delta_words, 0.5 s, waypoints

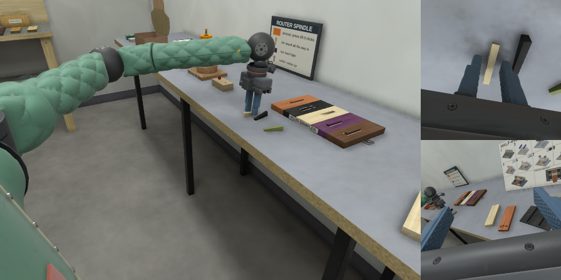R 399 130 -3, 38 7 92, 88 28 -39, 110. L 138 403 888, -8 100 -5, 52 0 -85, 26. Base. Camera 1245, -1 51 86, 100 1 0

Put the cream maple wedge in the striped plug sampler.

R near 1 L down 2 ccw 1 close 26 B500500500
